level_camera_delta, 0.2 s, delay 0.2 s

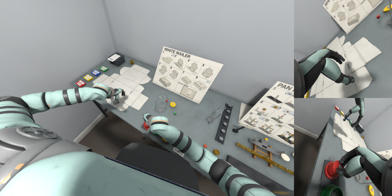R -8 596 235, -1 100 0, -44 -1 90, 14, tips 12 26 104, 18 53 105, 4 54 105. L -187 553 392, 1 100 0, -39 0 -92, 53, tips 12 -6 105, 18 -72 105, 3 -72 105. Base. Head 17 52. Camera 657, -1 81 58, 100 2 0

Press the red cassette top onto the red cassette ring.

R503489502499500499487t501507498i500498499m500501499 L499501503500500500501t500500500i501500501m500500500 B500500500
